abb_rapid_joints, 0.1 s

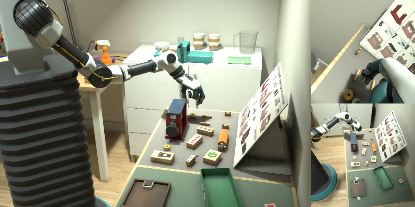R joints 34 -9 58 -35 -67 50, 617 -210 78, 0 0 -100, 77 -64 0, 36, tips 15 21 124, 23 72 125, 7 72 125, -10 40 66, -22 40 60. Torso joints 424. Base. Camera -113 -1438 728, 37 83 -42, 90 -42 -4
MoveAbsJ [34.3,-9.3,58.1,-35.2,-66.6,49.8], vmax, fine, tool0;
g_MoveTo 35.8;
Set_thumb [15.3,21.4,123.9];
Set_index [23.5,72.1,124.9];
Set_middle [6.7,72.2,125.0];
Set_ring [-9.7,40.0,65.8];
Set_little [-21.6,39.5,59.6];
Set_torso [423.8];
Set_base [0.0,0.0,0.0];

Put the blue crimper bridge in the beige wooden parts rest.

MoveAbsJ [34.7,-9.9,68.0,-33.8,-75.5,43.8], vmax, fine, tool0;
g_MoveTo 36.4;
Set_thumb [15.4,21.3,123.9];
Set_ring [-9.8,40.2,65.1];
Set_little [-21.4,39.6,59.7];
Set_base [0.1,0.0,0.0];
